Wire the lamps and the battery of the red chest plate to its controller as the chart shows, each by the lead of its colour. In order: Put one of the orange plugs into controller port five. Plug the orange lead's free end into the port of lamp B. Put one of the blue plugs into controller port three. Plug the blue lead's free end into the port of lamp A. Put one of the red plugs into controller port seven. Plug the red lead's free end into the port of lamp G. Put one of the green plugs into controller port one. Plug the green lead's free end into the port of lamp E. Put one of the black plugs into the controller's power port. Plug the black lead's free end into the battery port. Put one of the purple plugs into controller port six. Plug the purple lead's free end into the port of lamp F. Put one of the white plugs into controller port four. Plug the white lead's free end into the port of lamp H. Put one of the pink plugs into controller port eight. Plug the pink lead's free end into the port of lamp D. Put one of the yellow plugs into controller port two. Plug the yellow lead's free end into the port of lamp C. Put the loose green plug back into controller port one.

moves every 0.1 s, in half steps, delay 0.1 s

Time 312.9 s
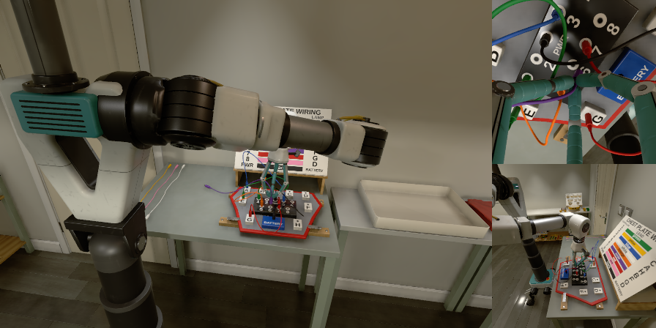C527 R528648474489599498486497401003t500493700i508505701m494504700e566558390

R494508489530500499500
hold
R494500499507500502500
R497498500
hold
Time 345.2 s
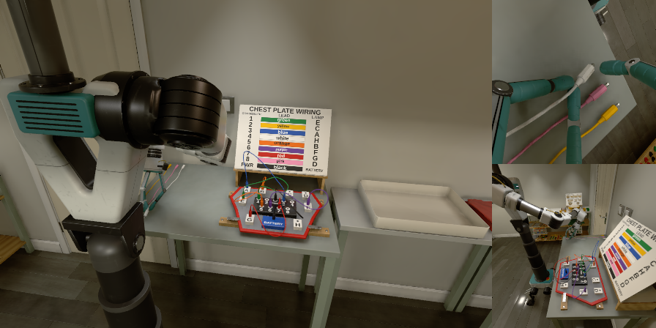C527 R405665472493586450409475468023t500493700i535520701m494503700e476587446

Ri495497501
Ri494497500
Ri494497500
Ri494497500
Ri494497500
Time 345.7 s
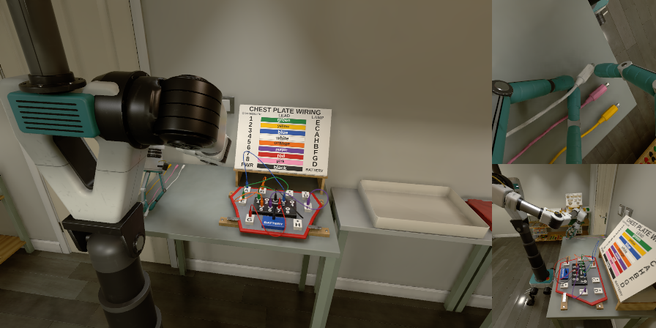C527 R405665472493586450409475468017t500493700i526515702m494503700e476587446

Ri494497500
Ri494496500
Ri494496500
Ri494496499
Ri493496499
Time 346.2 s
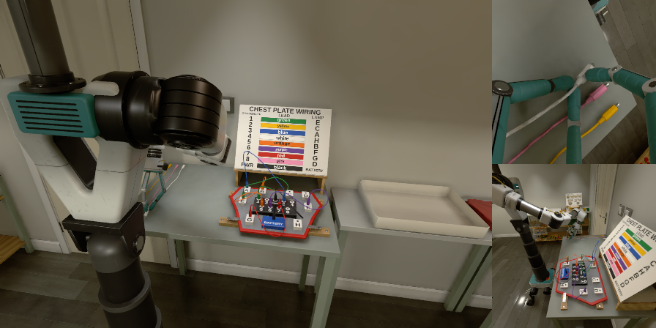C527 R405665472493586450409475468010t500493700i517510702m494503700e476587446

Ri493496499
Ri494497499
Ri494497499
Ri494497499
Ri493496498m502500499
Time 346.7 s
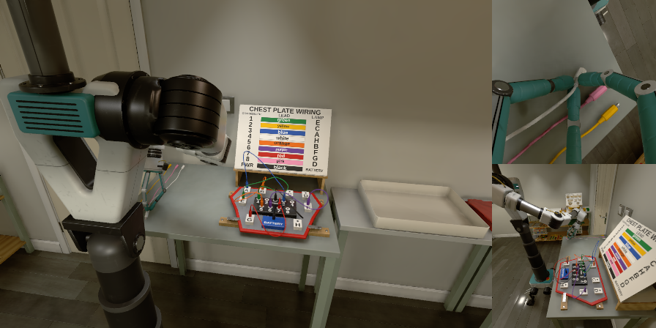C527 R405665472493586450409475468004t500493700i509506701m493503700e476587446

Ri493496497m503500498
Rt500502499i492495497
Rm505501498
Rt500503499m506501499
R499498498t500503499i494496498m507501499
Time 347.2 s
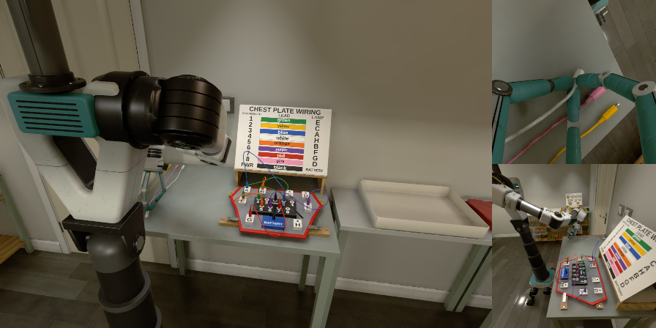C527 R405665472493586450409475468003t500493699i508505700m493504699e475587446

R499490498t500504499m506501499
R502478499m506501499
R515460496
R532444492t500502500m505499499
R560430485t500501500m504497499e587472510
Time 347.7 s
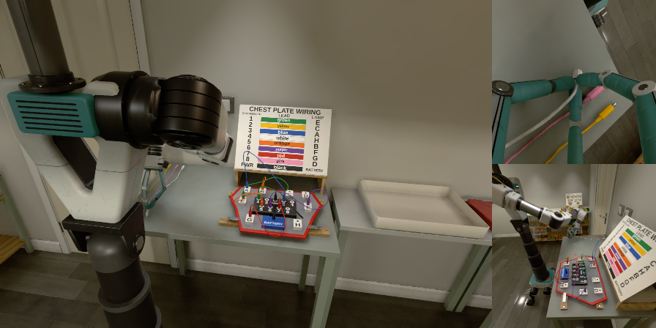C527 R406661472493586450409475468003t500495699i509505701m494505700e479586446

R587422481e616456510
R607418476e633440509
R615416475e636430504
R618416472e630434493
R620416474e627430486
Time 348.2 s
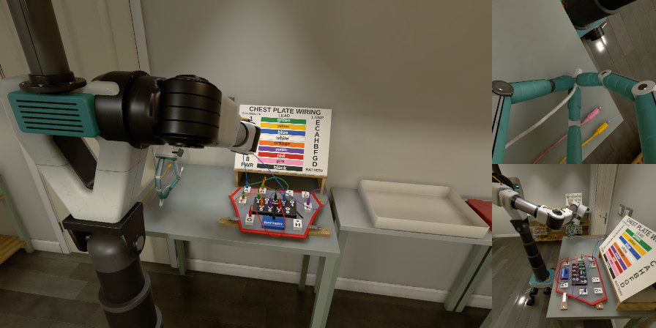C527 R426645468493587451409475468003t500494700i509504701m494504700e504575448

R622422477501496502500e623426478
R628428485505490503500e620432468
R640440496512480508500e620438455
R650450506517470512500
R659458514521464514500
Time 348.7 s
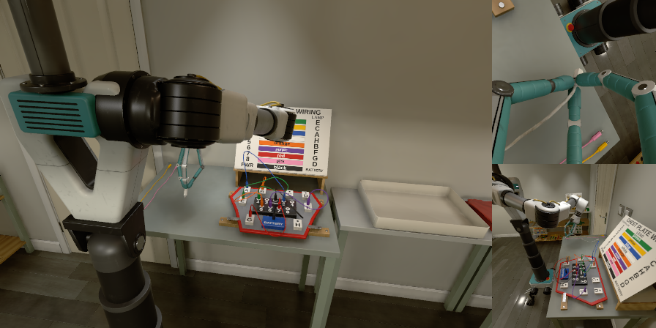C527 R453632467493589456413473459003t500494700i509504701m494504700e529562441

R663466518524460514500
R664472520526456513500
R666478522526456513500
R667484523524454514500
R667486523521454514500
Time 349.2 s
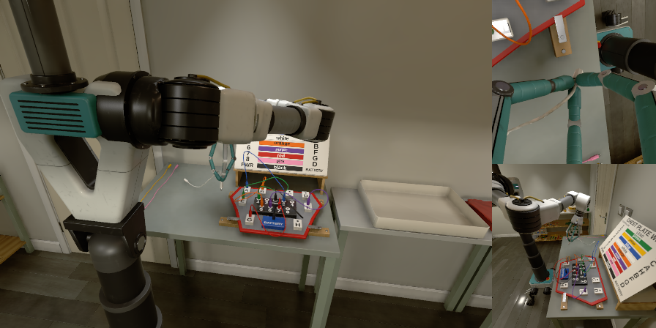C527 R486628472494595470431474432003t500494700i509504701m494504700e549556424

R667488523521452514500e572470407
R667490523522452511500e563468412
R668490525523452510500
R668490525523452510500
R667490523522452508500
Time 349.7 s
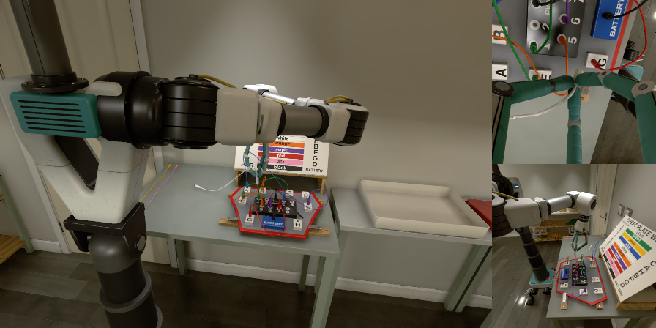C527 R520627478493598482459481411003t500494700i509504701m494504700e562551407

R666494522522454508500
R649510520518460506500
R626530517512468508500
R587552513503478508500
R553566509499488508500
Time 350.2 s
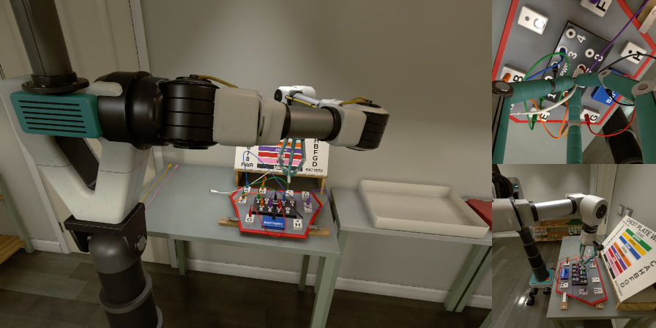C527 R548630483490599490484488402003t500494700i509504701m494504700e565550399

R524564504497494505500
R508550501
R502530499
hold
hold
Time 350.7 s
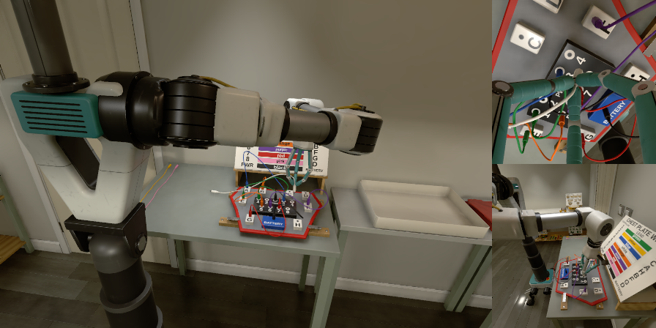C527 R551640483488598488487486402003t500494700i509504701m494504700e564554401

hold
hold
hold
hold
R496496498
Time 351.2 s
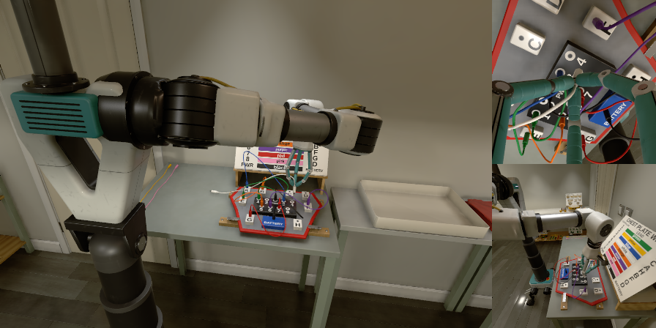C527 R551640483488599488487486402003t500494700i509504701m494504700e564554401

hold
R496494498
hold
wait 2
R499510498
R499522498
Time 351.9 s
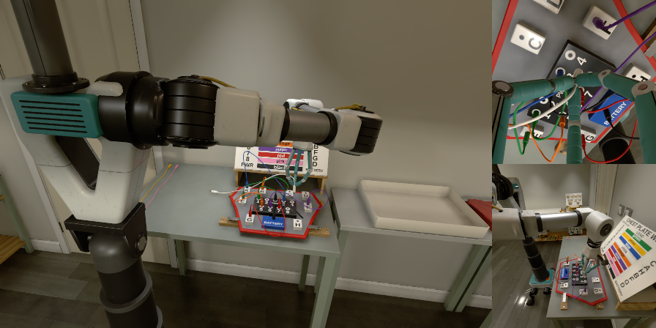C527 R551640483488599488487486402003t500494700i509504701m494504700e564554401

R498532497
R498534497
R498524497
hold
hold
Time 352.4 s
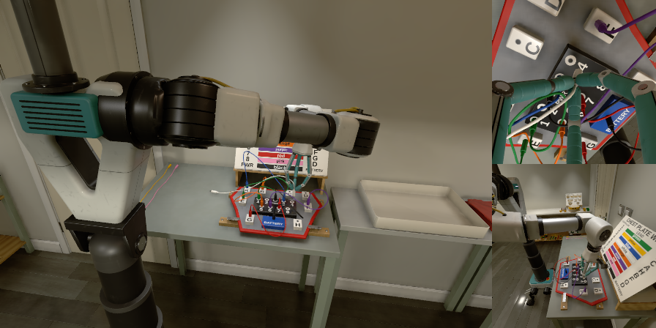C527 R551646483488599488487486402003t500494700i509504701m494504700e563556401

hold
R496498498
hold
hold
hold
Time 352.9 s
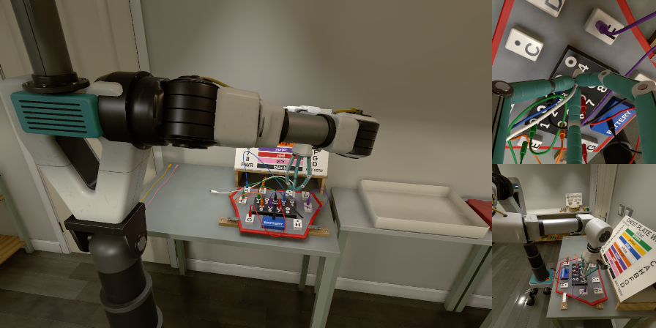C527 R551646483488599488487486402003t500494700i509504701m494504700e563556401

R498500497506500501500
R499504496512500503500
R501510494521502504500
R501514492528502506500
R499518493528502506500
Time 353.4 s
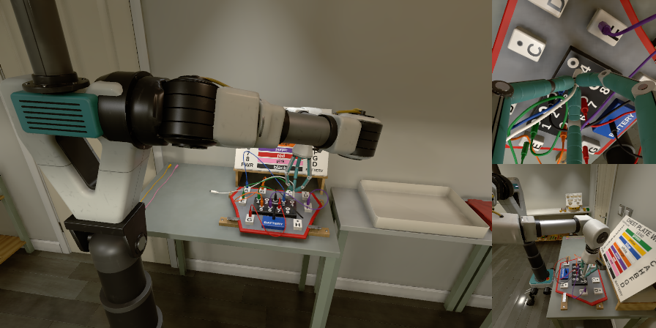C527 R551647484487599495487493401003t500494700i509504701m494504700e565556395

R497518492522502505500
R493516495515502503500
R492514496
R492510499502500496500
R492508499497500490500
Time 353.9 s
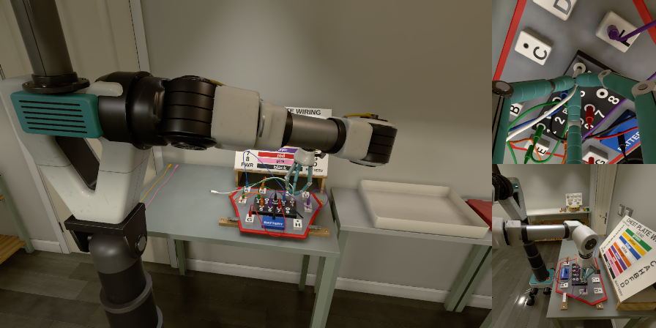C527 R551651484484598507486505401003t500494700i509504701m494504700e567555389

R490506500493500482500
R490506500490500477500
R492506499490500477500
R494506499491500482500
hold
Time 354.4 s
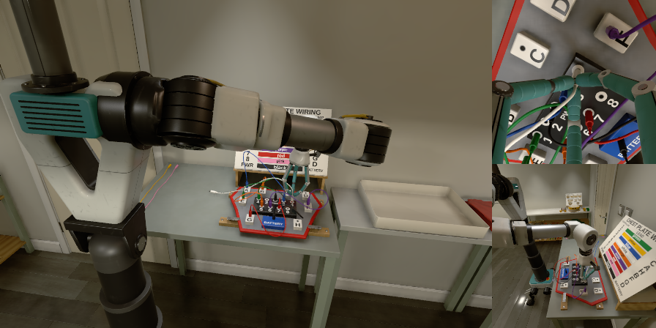C527 R550652484496600502486502401003t500494700i508504700m494504700e565557394

hold
hold
R499502496499500498500
hold
hold
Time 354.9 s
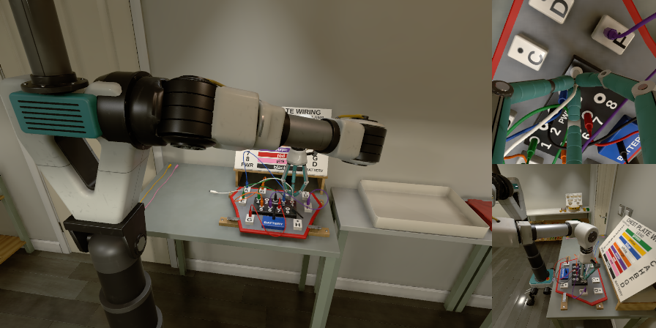C527 R550652484499600501486501401003t500493700i508504700m494504700e565558395

hold
R499504496
R499506496
R501510494
R501512494
R499514493
R498514494t500500499i495498499
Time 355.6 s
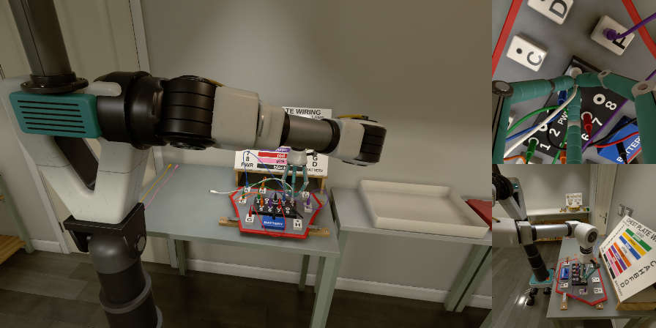C527 R551653483499600501486501401003t500493700i508504700m494504700e565558395

R498516494t500501499
R498518494m504499499
R499520496t500503499
R498520494t500504499
Ri497499499
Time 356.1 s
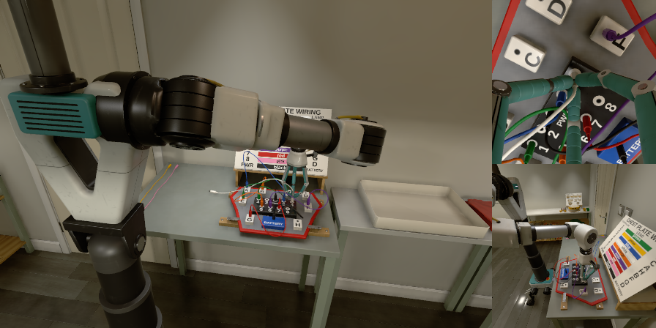C527 R551655483500600501486501401003t500493699i508503700m494504700e565559395

hold
R498510494
R499506496
R498502497
R498500497
hold
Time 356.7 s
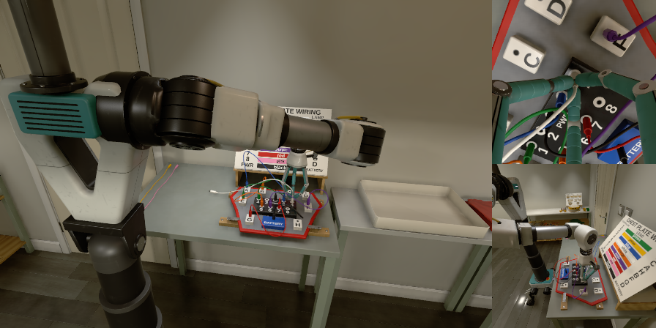C527 R551655483499600501486501401003t500493699i509503700m494504700e565559395

hold
Rt500497500i500502499m498501499
R498500497t500490500i505505499m492505499
R498490497t500482500i512509499m485508499
R498472497t500481500i516510500m483510500
R496436498t500486500i514508500m486508500
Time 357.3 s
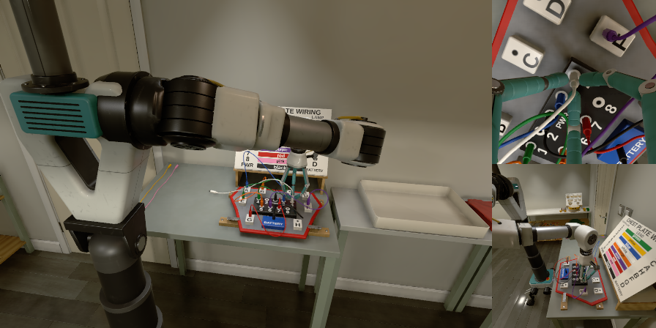C527 R551655483499600500486500401028t500479699i517510699m483510699e565558394

R494404499m493504500
R483378504500502500500i503501500
R468372508499508498500e506458508
R444392516499530498500e497472525
R423422523498556501500
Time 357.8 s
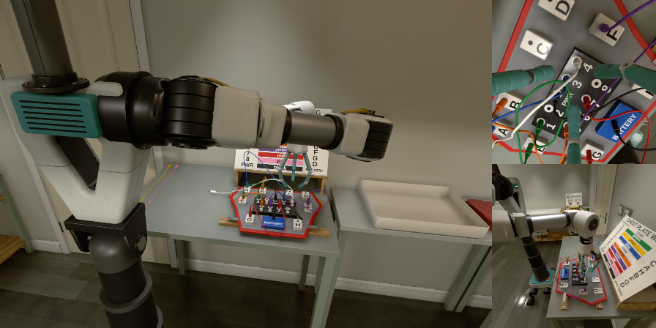C527 R548636484500600501484501401050t500469699i527516699m473516699e567551394

R410456528498584501500
R405478532498606501500
R405492532498618501500
R404496530500624503500
R406498529500626503500
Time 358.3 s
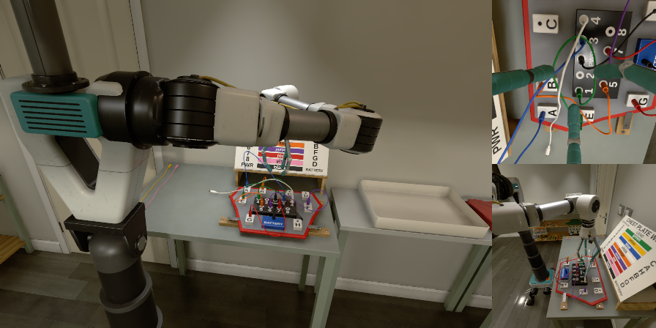C527 R531628490499600500430500429050t500469699i527516699m473516699e562554404

R404498530500628503500e469522551
R404500530498628501500e464522554
R404500530498628501500e463522553
R405500532500628503500
R405498532500628503500
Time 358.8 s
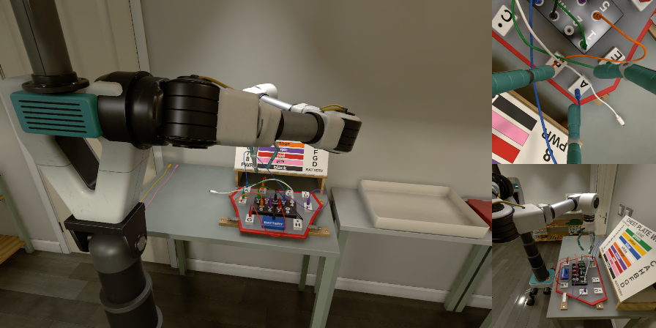C527 R513629497499600501400499507050t500469699i527516699m473516699e555559415

R406500529498628504500
R406500529498628504500
R406500529498628504500
R406500529498626501500e443528550
R406508529498620501500e442526549
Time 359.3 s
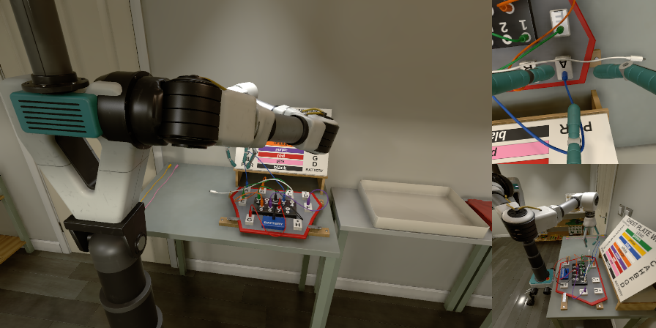C527 R495629503497600501441497581050t500469699i527516699m473516699e544566426

R408524529498612501500e438534544
R416560526500590503500e439546533
R425596524500566503500
R434628520501544502500
R438640519501530502500
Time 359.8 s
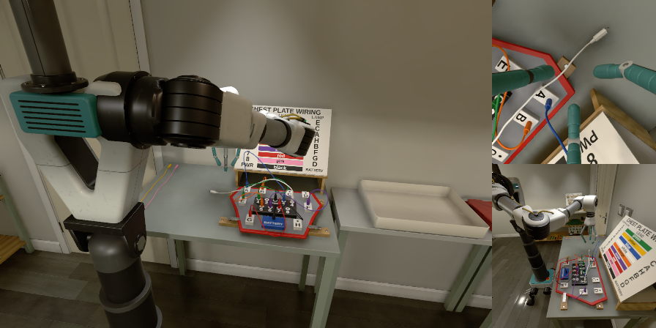C527 R478639509497600502503499600050t500469699i527516699m473516699e531574433

R447630514503520500500
R459604510503514500500
R474566506
hold
hold
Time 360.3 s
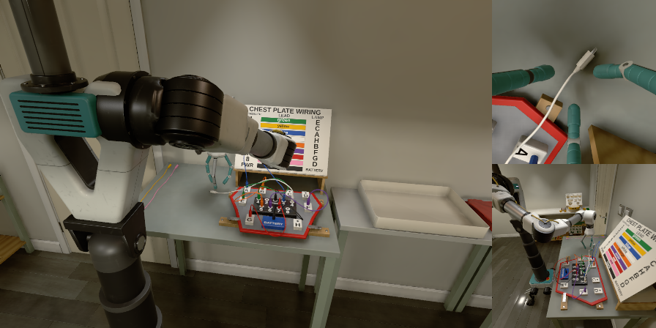C527 R470661512497600502515498599050t500469699i527516699m473516699e523584434

R496500498500500500500
hold
hold
R491500505500462500500
R485504507500430497500
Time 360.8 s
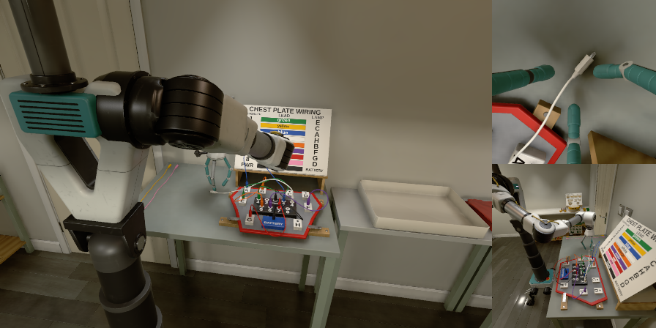C527 R469662512497600502512498599050t500469699i527516699m473516699e522584434

R485504507500430497500
hold
R496500501500480500500
hold
hold
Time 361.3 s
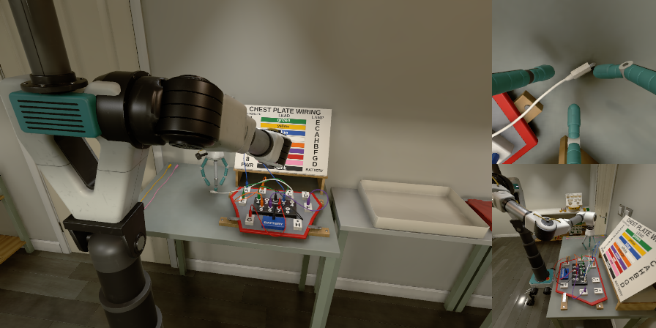C527 R467663513497600501481498598050t500469699i527516699m473516699e521582436

hold
Rt500501500i503502500m501499500
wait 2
Ri503502500
Rt500501500m501500500
Ri503502500
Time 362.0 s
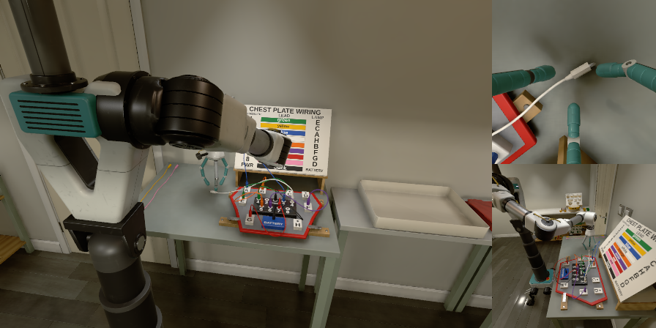C527 R467663513497600501481498598052t500470699i532518699m474515699e521582436

Ri503501500
Ri503501500
Rt500501500i503501500
Ri502502500m501499500
hold
Rt500501500
hold
Rm501500500
R498498497t500503501m503498501
R502508496e503496500
R506520495t500503501m503498501
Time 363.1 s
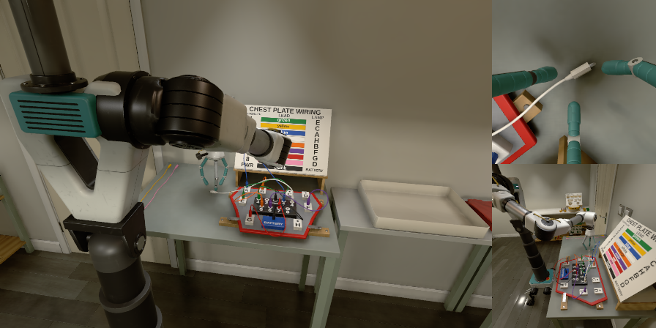C527 R467663513497600501481498598050t500473700i536521699m477513700e521582436

R509528495t500503501i501500501m503498501
R511532494t500503501m503498501
R508528494500498500500t500504501m504498501
R506522495t500505500m504498500
R502516496t500506500m505497500
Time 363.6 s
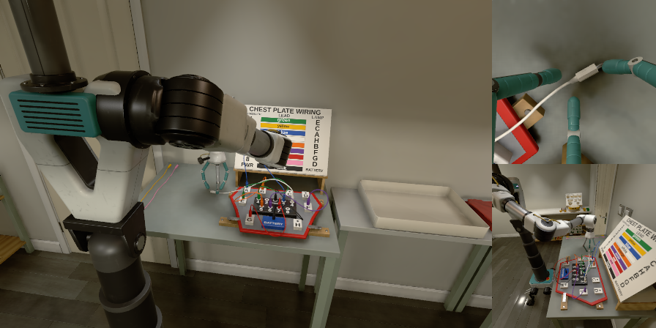C527 R469669512497600501480499598043t500479702i537521700m482510701e521583435

R500512497t500507499m505497500
Rt500507499m505497499
Rt500507499m506497499
Rt500506499m506497499
Rt500505499i499500499m505497499
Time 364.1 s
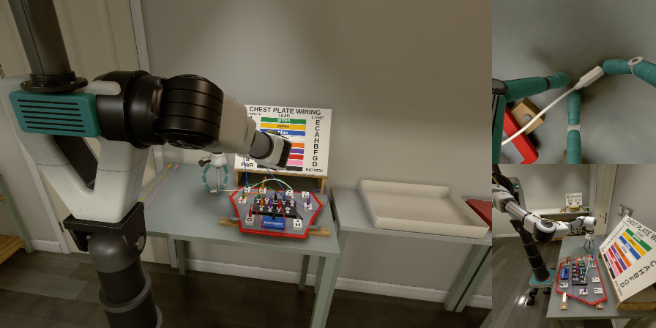C527 R470671512497600501480498598030t500490700i537521700m490506700e521584435

R497496500503500508500
R497492500507500518500
R497490500511500530500
R499486498513500538500i501500501
R498482497515500544500
